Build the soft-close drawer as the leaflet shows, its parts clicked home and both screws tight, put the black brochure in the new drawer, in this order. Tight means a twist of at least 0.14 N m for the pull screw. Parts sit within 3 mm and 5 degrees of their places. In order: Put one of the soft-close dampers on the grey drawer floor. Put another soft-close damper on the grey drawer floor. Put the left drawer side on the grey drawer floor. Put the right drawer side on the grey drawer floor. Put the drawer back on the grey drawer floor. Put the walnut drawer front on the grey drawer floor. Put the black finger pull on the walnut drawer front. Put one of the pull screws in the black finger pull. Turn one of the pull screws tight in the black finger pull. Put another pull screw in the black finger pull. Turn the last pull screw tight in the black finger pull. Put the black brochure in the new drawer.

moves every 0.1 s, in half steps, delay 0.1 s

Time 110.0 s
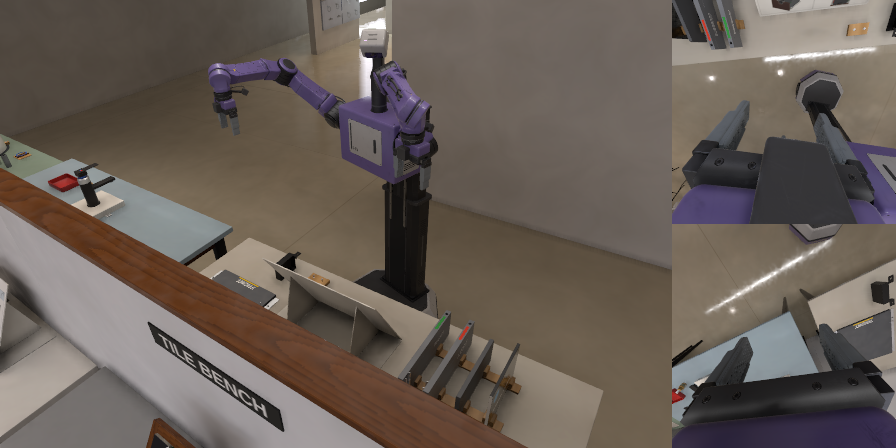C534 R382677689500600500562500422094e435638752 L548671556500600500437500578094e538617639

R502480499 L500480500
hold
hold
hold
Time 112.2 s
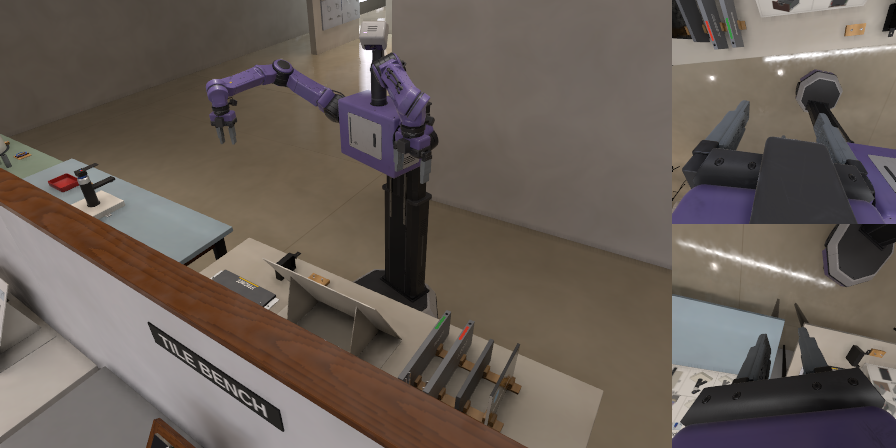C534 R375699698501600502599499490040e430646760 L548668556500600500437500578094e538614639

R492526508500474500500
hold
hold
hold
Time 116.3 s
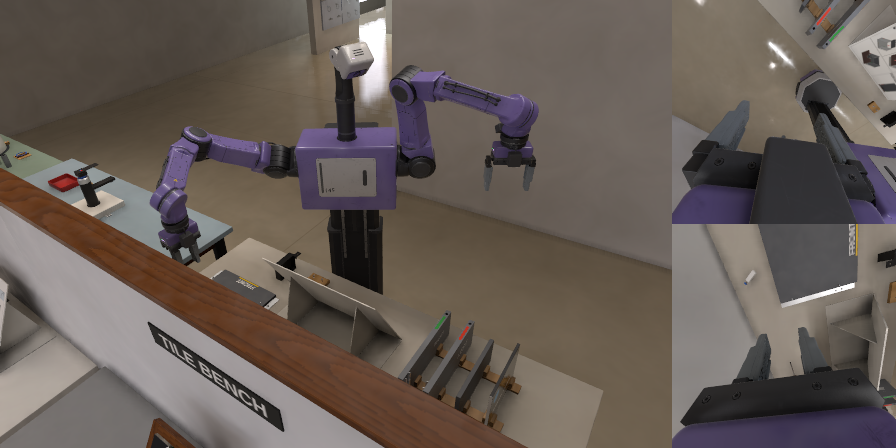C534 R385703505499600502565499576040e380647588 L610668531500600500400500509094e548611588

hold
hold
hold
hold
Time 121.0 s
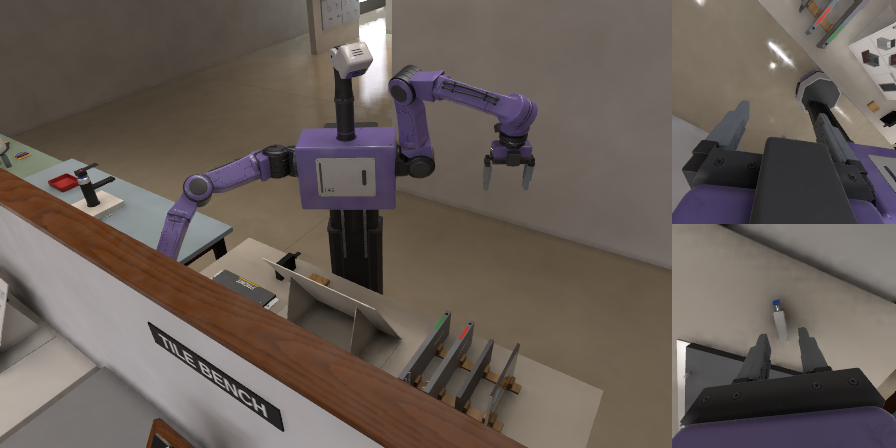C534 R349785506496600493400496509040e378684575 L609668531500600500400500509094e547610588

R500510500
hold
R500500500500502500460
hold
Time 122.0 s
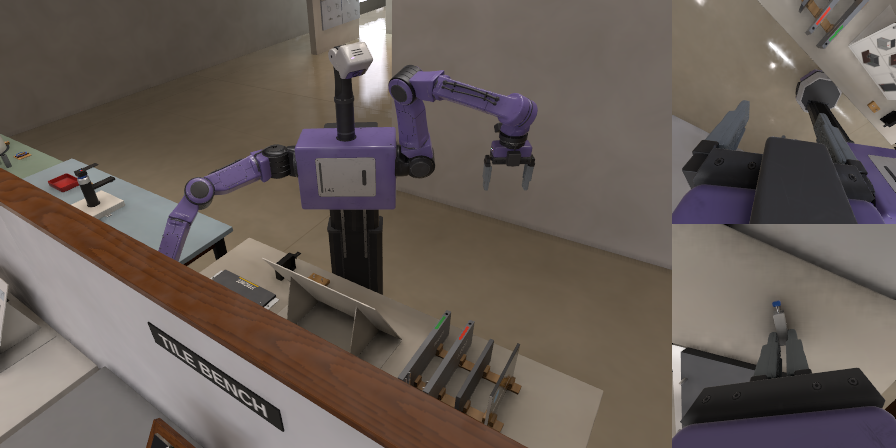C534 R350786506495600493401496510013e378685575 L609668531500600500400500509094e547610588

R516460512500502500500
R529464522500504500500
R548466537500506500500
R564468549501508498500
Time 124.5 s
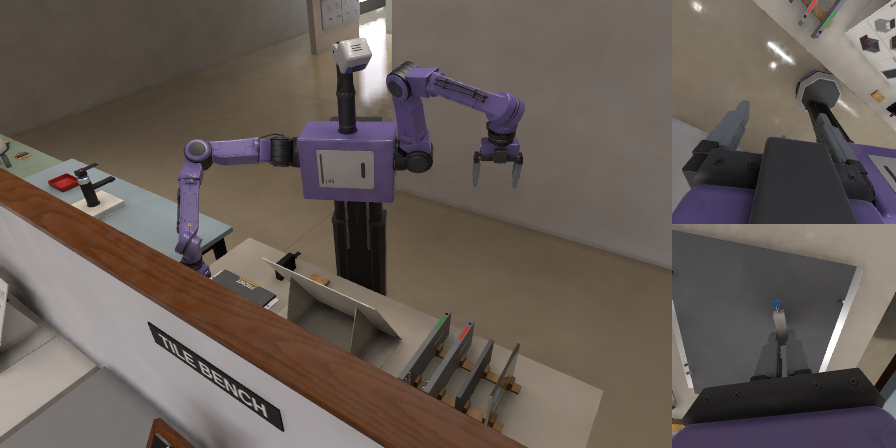C534 R365774556495600494404497529013e370673634 L603668543500600500402500518094e547610608

B432501482
B432501484
B434501483
B439501484
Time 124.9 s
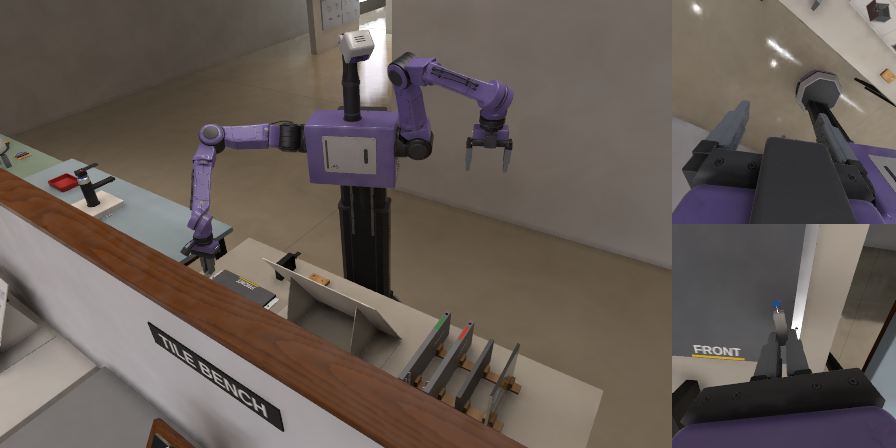C534 R366773591494600494406497534013e375673668 L604668565500600500403500523094e551610633

B446501486
B455500488
B466500492
B477500494
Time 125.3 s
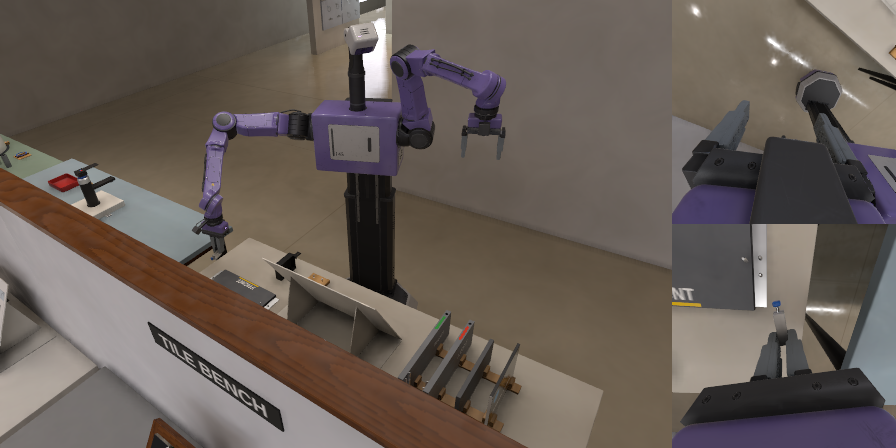C534 R369773617494600494407497537013e380673691 L605668583500600499404500527094e554610651

hold
hold
hold
hold
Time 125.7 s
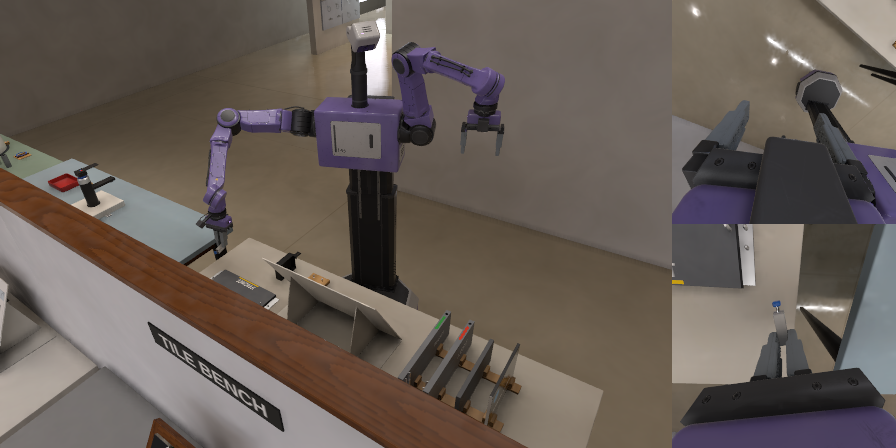C534 R369773622494600494408497538013e381673694 L605668586500600499404500527094e555610653

hold
hold
hold
hold
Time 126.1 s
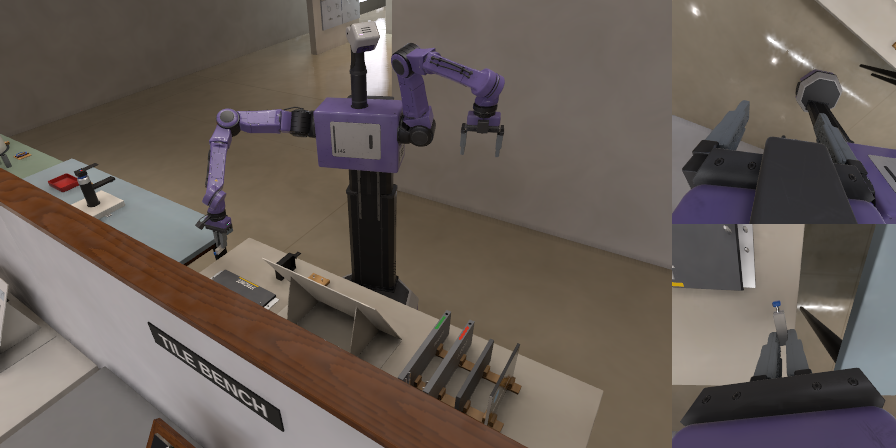C534 R369773622494600494408497538013e381673695 L605668586500600499404500528094e555610653

hold
R497488478500504500500
R495476456500510500500
R489466424500518500500
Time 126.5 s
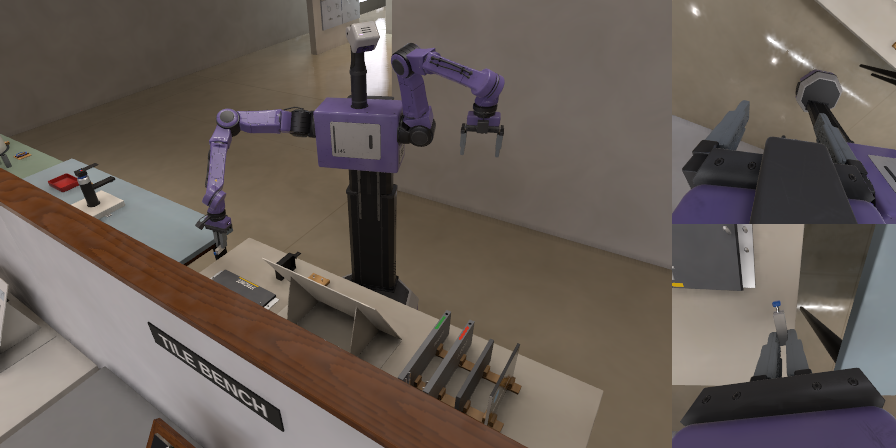C534 R369773620494600495408497539013e381672692 L605668585500600500404500528094e555610653

R486470404500522500500
R485488388500524500500
R487514389500524500500
R490534409498520499500
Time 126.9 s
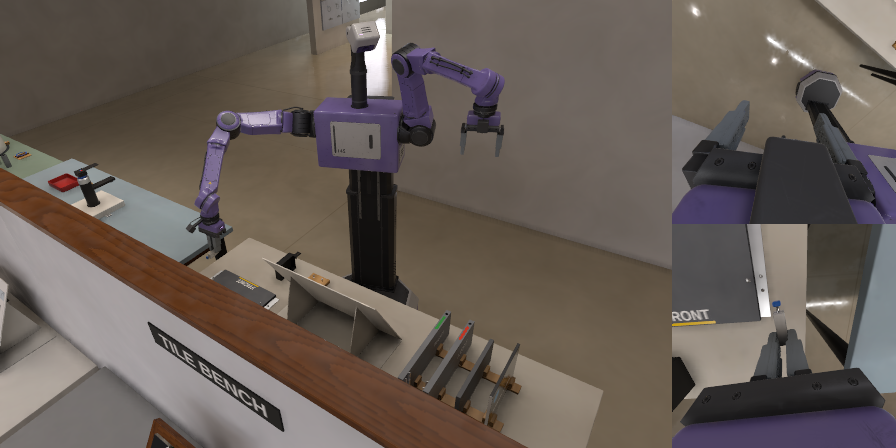C534 R366769603494600496414497551013e386672673 L605668585500600500404500528094e555610653

R494544434498516499500
R496548464
R498548482
R498534495
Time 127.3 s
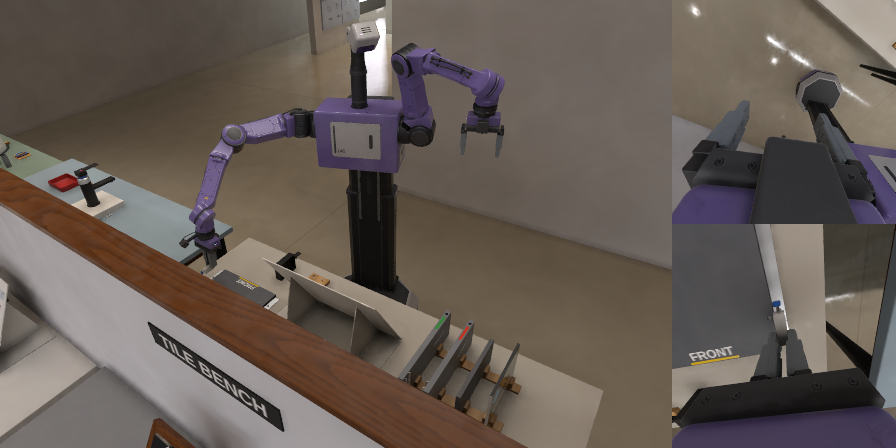C534 R365776592494600497419497559013e391680662 L605668585500600500404500528094e555610653

R498516499
hold
R499500502
hold
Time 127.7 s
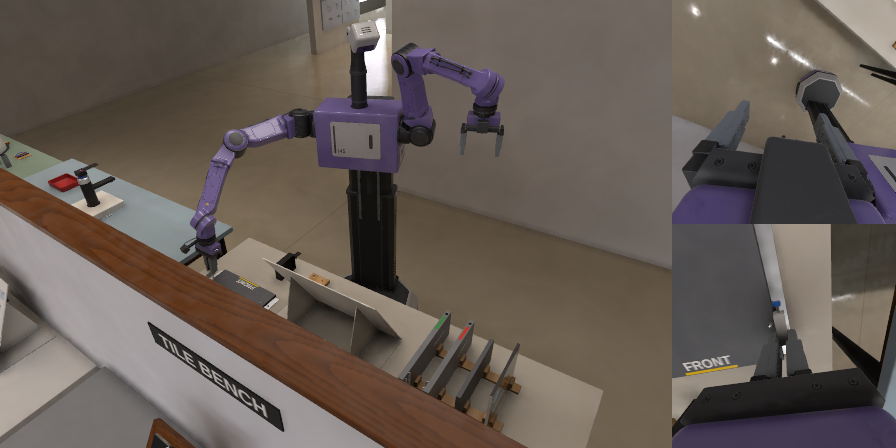C534 R365780591494600496419497559013e392681661 L605668585500600500404500528094e555610653

hold
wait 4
R498512499499500502500
R497524501
R497532501
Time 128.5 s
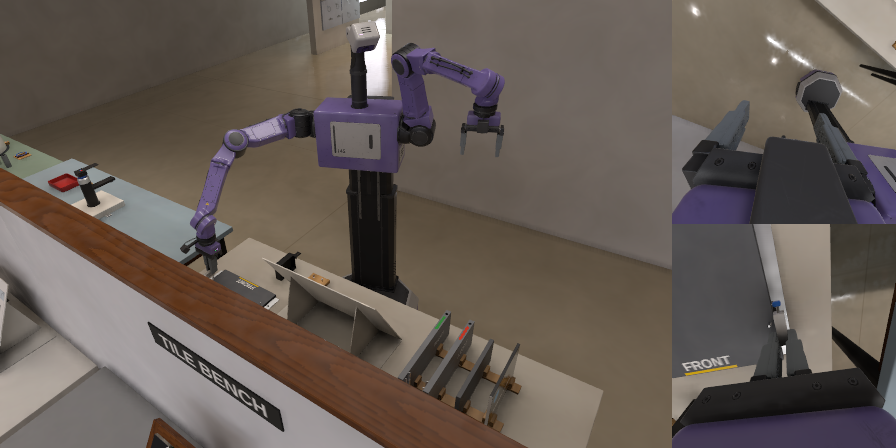C534 R365781591494600496419497559013e392682660 L605668585500600500404500528094e555610653

R497530501
R500528500
R500524500
R500522500
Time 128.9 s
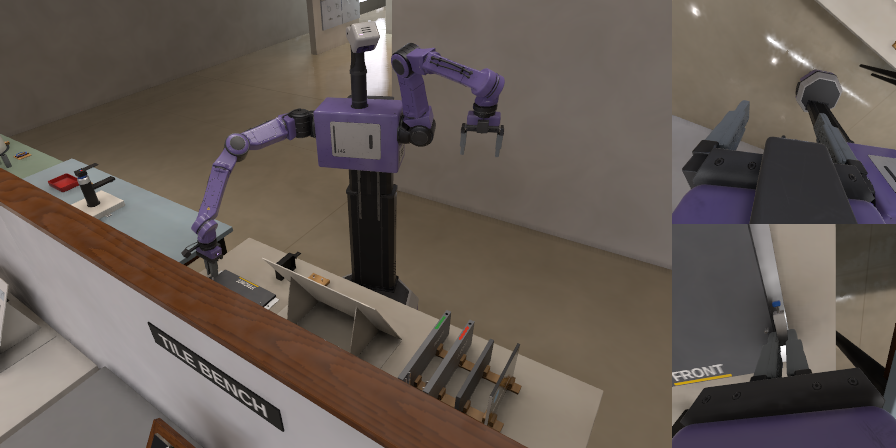C534 R364785591493600496419497559013e393685659 L605668585500600500404500528094e555610653

hold
hold
hold
hold
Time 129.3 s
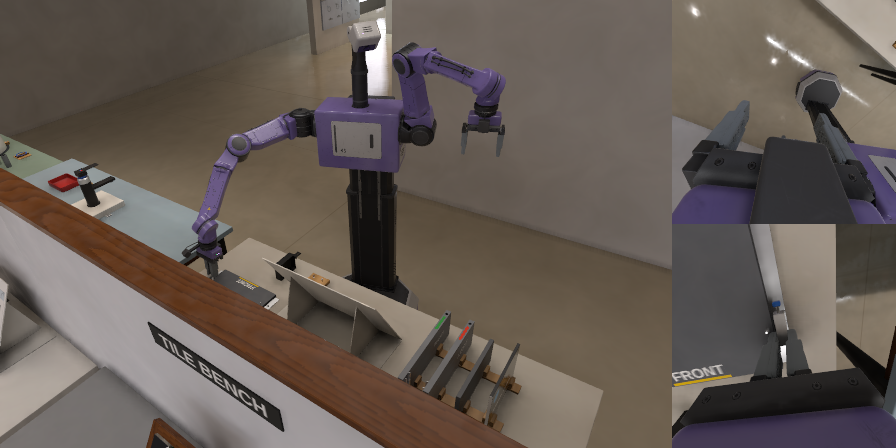C534 R364785591493600496419497559013e393686659 L605668586499600499404500528094e555610653

R500508500500500500500
R500496500
R500494500
hold
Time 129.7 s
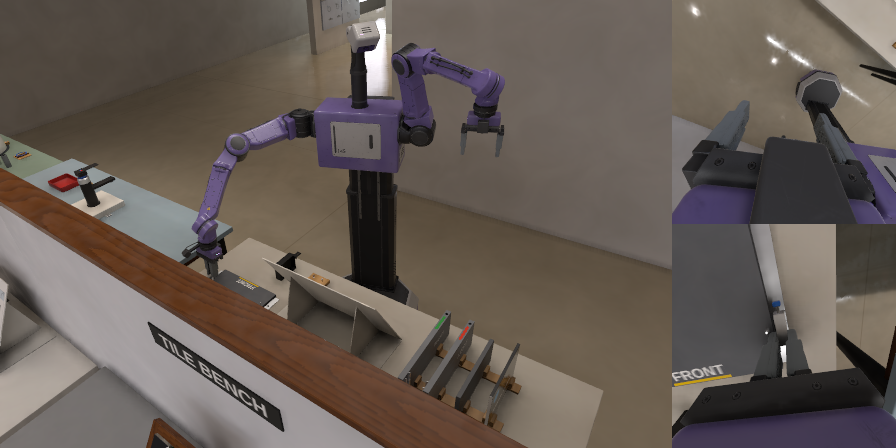C534 R364785591493600496419497559013e393684660 L604668585500600500404500528094e555611653

hold
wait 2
R500494500
hold
R499494502
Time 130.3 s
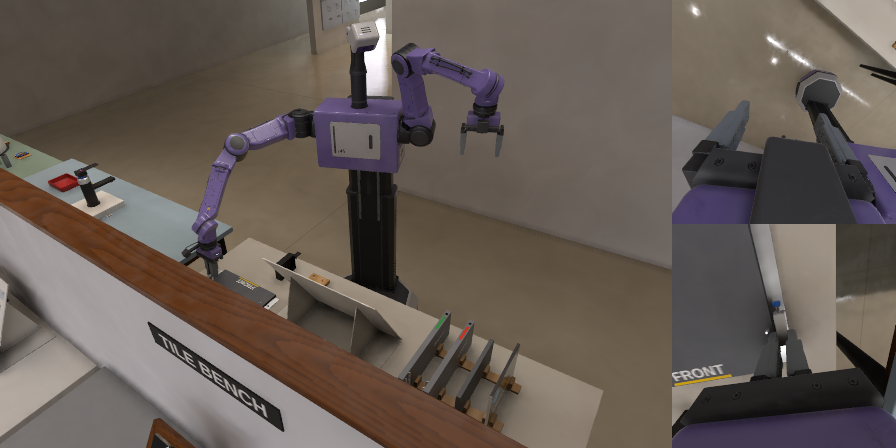C534 R364785591493600496419497559013e393684660 L605668585500600500404500528094e555610653

R491498507
R482500515
R482500515
R488498510
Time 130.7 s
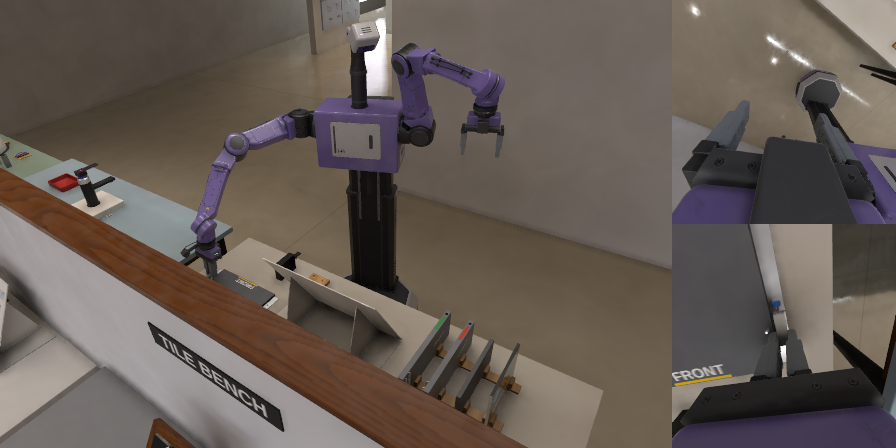C534 R363785592493600495419497558013e392685661 L605668585500600500404500528094e555610653

hold
hold
hold
R499498502502502501511
hold
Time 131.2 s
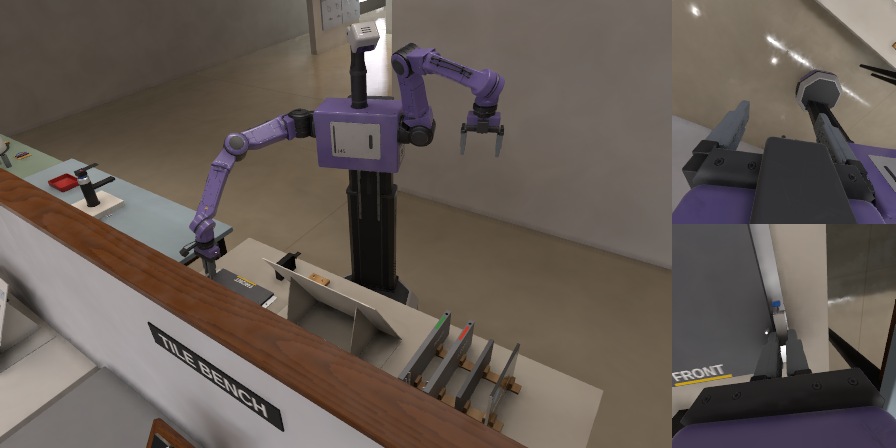C534 R362785593493600495419497558013e392685661 L605668585500600500404500528094e555610653

hold
hold
hold
hold
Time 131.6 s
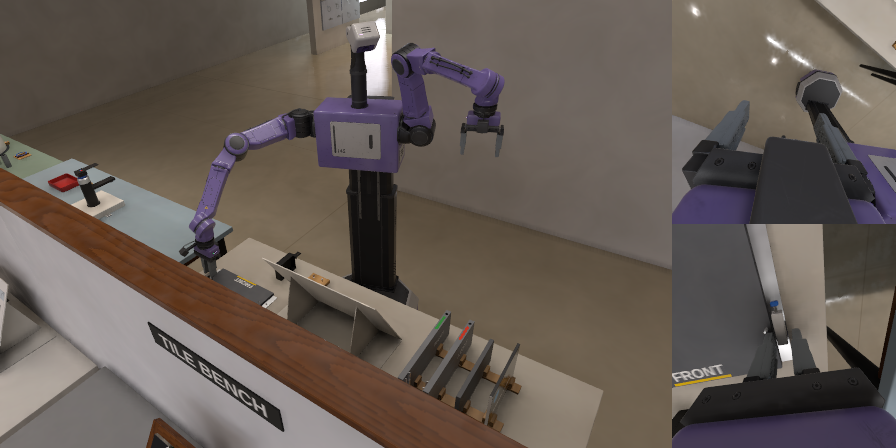C534 R362785593493600496419497559024e392685661 L605668585500600500404500528094e555610653

hold
R502478501500496500500
R502454501500488500500
R507424498500468500500
R511408498501446498500
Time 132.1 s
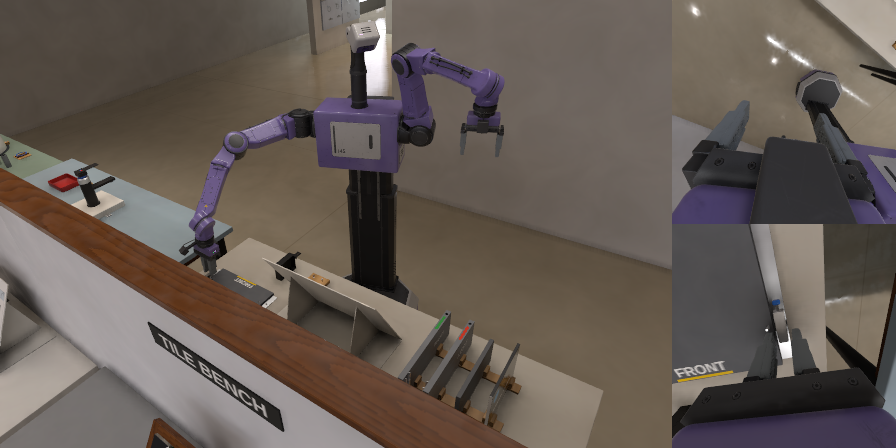C534 R362780593493600496417497555024e390680663 L605668585500600500404500528094e555610653

R517396495501426496500
R518392496503416497500
R520392497505412498500
R521392495504412499500
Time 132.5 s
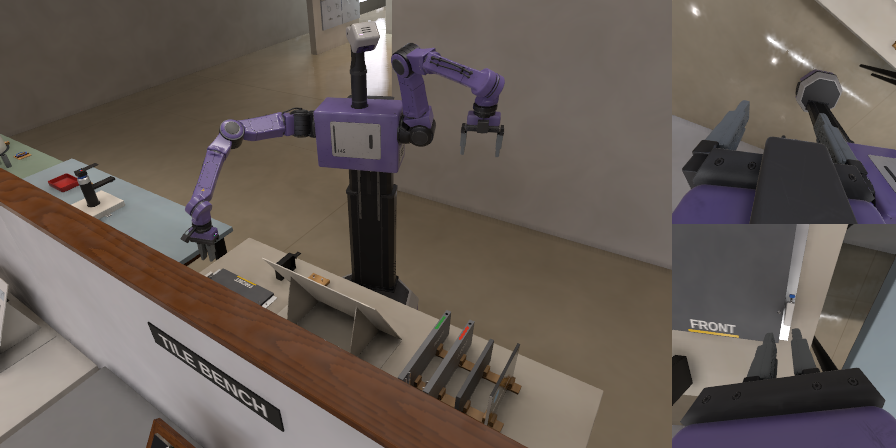C534 R365762592496600494401497513024e388670669 L605668585500600500404500528094e555610653

R518392496504412499500
R520390497504412499500
R518390496504412499500
R520390497504412499500
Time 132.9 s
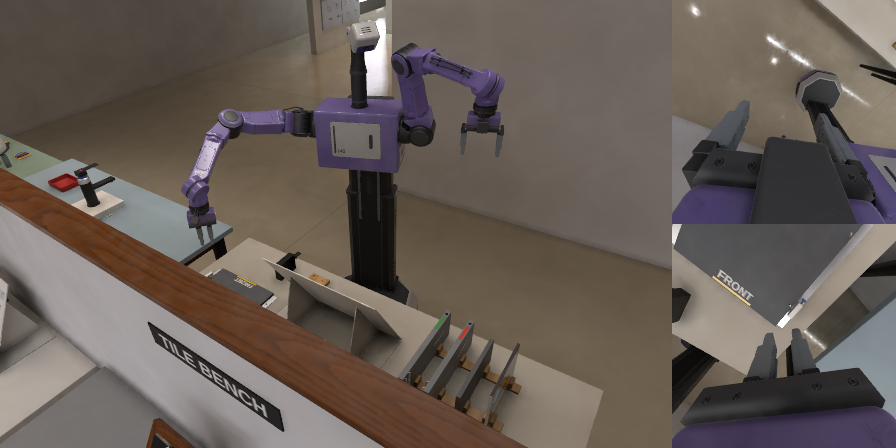C534 R368742592499600495408497460024e388662673 L605668585500600500404500528094e555610653

R518392496504412499500
R518392496504412499500
R518390496504412501500
R518390496504412501500
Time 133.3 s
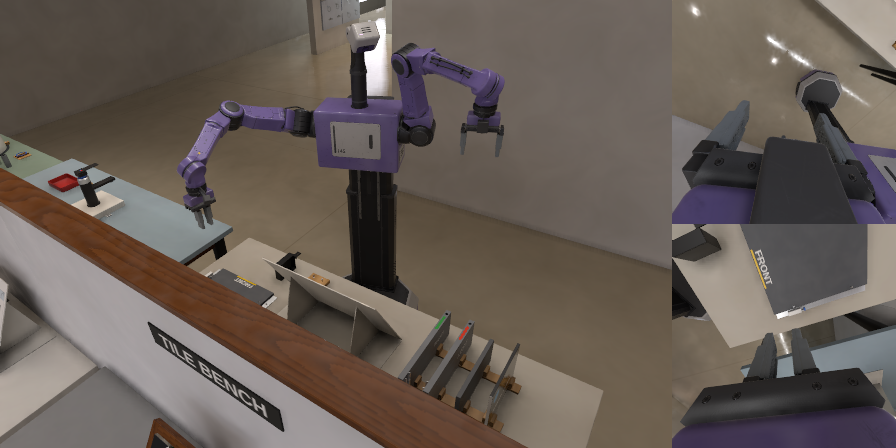C534 R372723591501600497443498418024e390655673 L605668585500600500404500528094e555610653

R518394496503414503500
R516400497503420503500
R514418497504434501500
R510438497504450501500
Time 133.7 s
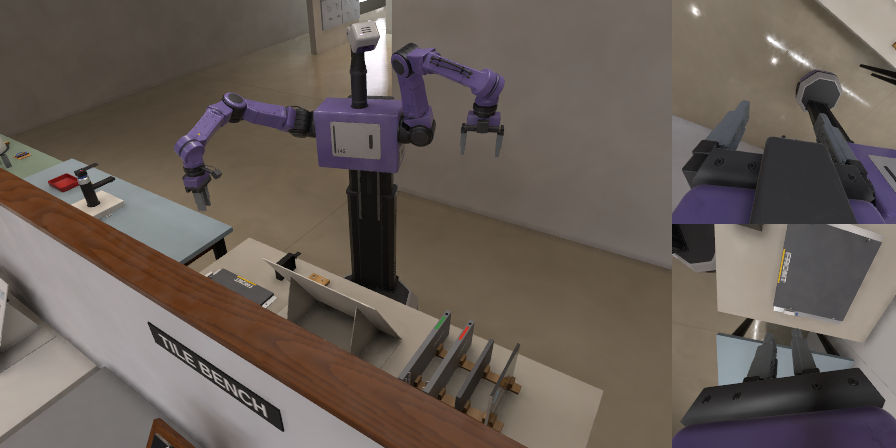C534 R375704590500600499491499400024e394647672 L605668585500600500404500528094e555610653

R505466498502470501500
hold
hold
hold
